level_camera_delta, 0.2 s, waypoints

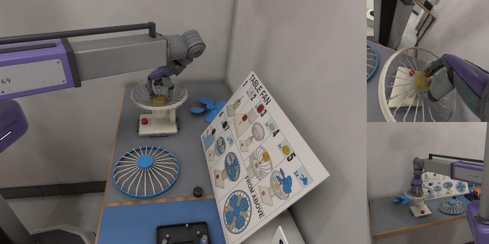R -82 461 753, -1 100 0, -95 -1 32, 42, tips 15 19 122, 24 75 123, 6 76 124, -9 31 78, -18 32 70. Camera 596, 1 61 79, 100 -1 0

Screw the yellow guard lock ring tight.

R500500500500522499484t500497500i500497500m500498499r500500500l500500500
